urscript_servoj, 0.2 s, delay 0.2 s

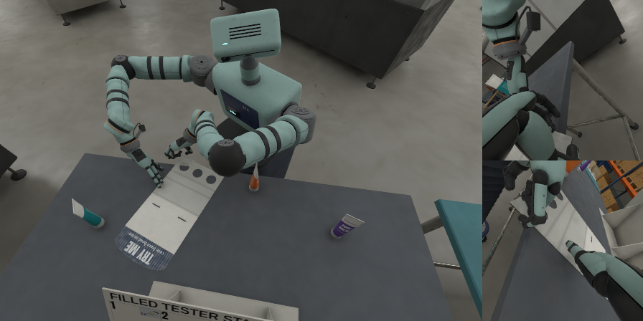R joints 90 68 -75 107 121 -60 -24, 515 -130 12, 17 -8 -98, -1 100 -9, 24, tips 47 87 63, 22 118 85, 4 129 86. L joints 118 23 -93 123 79 -94 141, 381 -101 7, 9 -4 -100, -92 38 -10, 29, tips 13 -10 91, 13 -68 92, 5 -36 62. Torso joints 168. Base. Camera 615 422 735, -44 -37 -82, -67 74 3
servoj([1.5733, 1.1881, -1.3080, 1.8736, 2.1068, -1.0503, -0.4154]) # right
rq_move(180) # right
set_thumb([0.047, 0.087, 0.063]) # right
set_index([0.022, 0.118, 0.085]) # right
set_middle([0.004, 0.129, 0.086]) # right
servoj([2.0677, 0.4040, -1.6285, 2.1478, 1.3729, -1.6357, 2.4690]) # left
rq_move(162) # left
set_thumb([0.013, -0.010, 0.091]) # left
set_index([0.013, -0.068, 0.092]) # left
set_middle([0.005, -0.036, 0.062]) # left
set_torso([0.168])
set_base([0.000, 0.000, 0.0000])

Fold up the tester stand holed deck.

servoj([1.5322, 1.1687, -1.3146, 1.8629, 2.0614, -1.0170, -0.4324]) # right
set_thumb([0.048, 0.087, 0.063]) # right
set_index([0.022, 0.120, 0.081]) # right
set_middle([0.004, 0.128, 0.086]) # right
servoj([2.0328, 0.4134, -1.6463, 2.1311, 1.3257, -1.6149, 2.4423]) # left
set_middle([0.005, -0.036, 0.063]) # left
set_base([0.000, 0.000, -0.0001])
